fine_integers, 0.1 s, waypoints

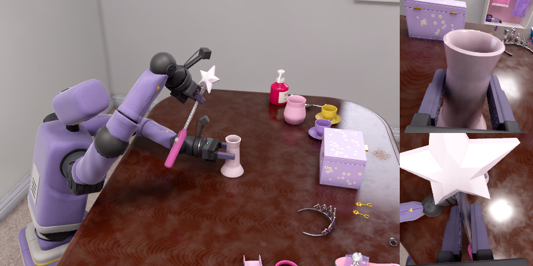R 419 -268 306, 64 20 -74, 23 -97 -5, 9. L 548 -252 77, 71 -71 1, -71 -71 0, 43. Camera -71 -1169 822, 41 75 -52, 87 -49 -1
41874,-26819,30611,-27985,-3049,-10577,879,54816,-25211,7664,17555,-7241,17652,4305

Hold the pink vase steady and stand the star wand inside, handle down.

45621,-26345,32742,-26847,-3047,-12948,0,54742,-25198,7645,17615,-7299,17628,3500
